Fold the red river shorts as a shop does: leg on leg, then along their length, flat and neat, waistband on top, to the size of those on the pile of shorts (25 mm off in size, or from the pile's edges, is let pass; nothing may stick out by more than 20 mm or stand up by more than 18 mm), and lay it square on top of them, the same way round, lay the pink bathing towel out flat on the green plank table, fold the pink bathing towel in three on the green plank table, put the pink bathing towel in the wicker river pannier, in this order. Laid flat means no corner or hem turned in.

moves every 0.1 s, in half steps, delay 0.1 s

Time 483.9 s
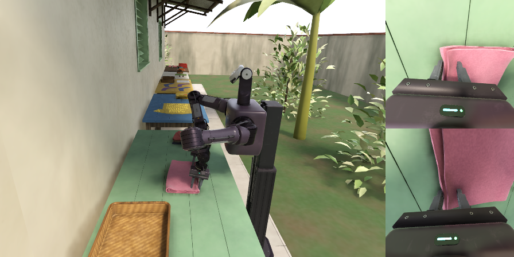C520 R512703614480598500402480503029e509598676 L510703550481598501402481504030e503599488

R496502501501500504494 L498502499500500506494
R496502501501500504500 L496502499500500506500
R497502501500500506494 L496502499500500506494
R496502501499500508500 L496502499499500508500
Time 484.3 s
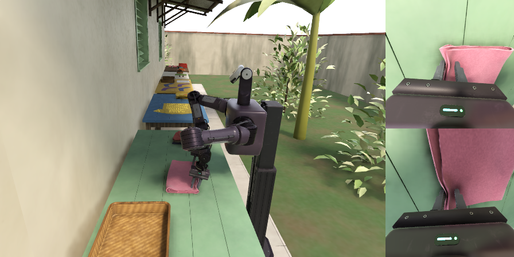C520 R510703614476597501403476503020e508599675 L508703550476597501403476503021e502599488

R495502503501500509493 L496504499499500508493
R495502503501500509500 L494502498499500510500
R495504503503500511492 L495502496498500512493
R495504503502502513500 L495504496499500515500
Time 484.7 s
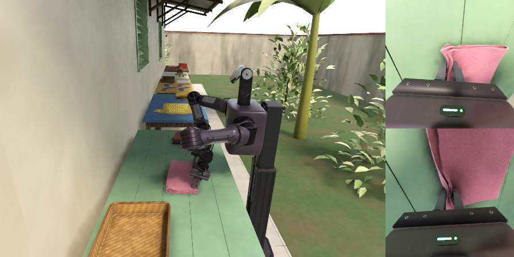C520 R509703614469595500405469503013e507599674 L508703550469595501405469503013e501600490

R495504503502502513500 L494504498500500513494
R497502503501500509500 L497504497499500508500
R499502504501500504494 L499504497499500504495
R499504504 L499504497498500499495
